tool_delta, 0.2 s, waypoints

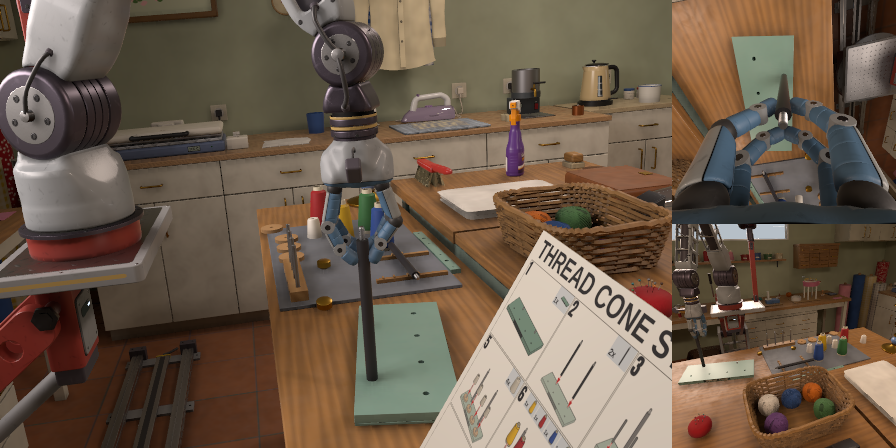R 16 259 787, 0 100 0, -100 0 5, 9, tips 19 -13 146, 18 13 146, -18 5 144, -18 -6 143. Base. Camera 458, -2 27 96, 100 8 0

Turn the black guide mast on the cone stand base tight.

R500501500500501496491t500504499i500494498m500496499r500504499
